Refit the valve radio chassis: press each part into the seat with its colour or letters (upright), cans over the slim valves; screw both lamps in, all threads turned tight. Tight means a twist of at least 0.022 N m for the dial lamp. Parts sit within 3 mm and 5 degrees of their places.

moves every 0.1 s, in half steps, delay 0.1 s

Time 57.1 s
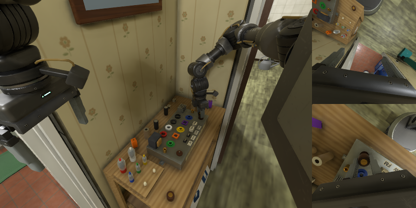C535 R561647422515599503520500402032e594539435 L449556300500600500471500404110e473479243

R499504499
R499510499500502500500
R499510499
R500506500
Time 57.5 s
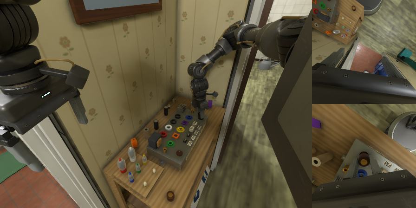C535 R561648422515599503519500402032e594539434 L449556299500600500471500404110e473479243

R503502500
R506500500
R506500500
hold
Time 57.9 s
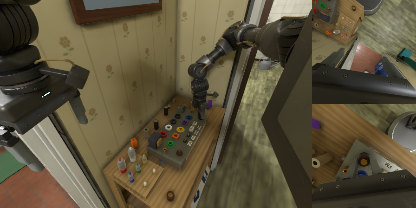C535 R561649422515599503519500402032e594540434 L449556299500600500471500404110e473479243

R503502500500500508500
R500502500496500517500
R500502500495500521500
R500502500496500520500
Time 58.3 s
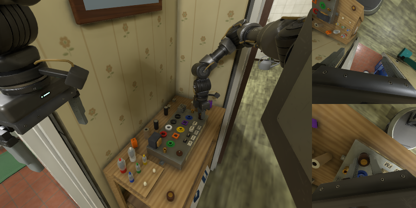C535 R562649422508600501519500402032e598538434 L449556299500600500471500404110e473479243

R499506499499500514500
R499510499
R497508500
hold
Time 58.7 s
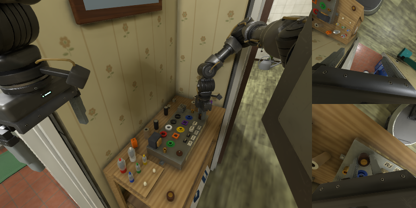C535 R561651422500600501519501402032e603537434 L449555299500600500471500404110e473479243

hold
R499502499499500501500
hold
hold
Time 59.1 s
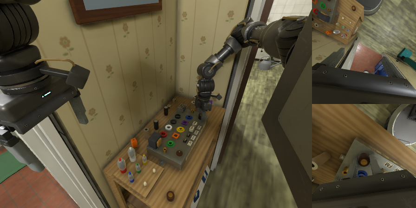C535 R561651422500600500519500402032e603537434 L449555299500600500471500404110e473479243

R499510499
R499518499
R500524500
R500532500
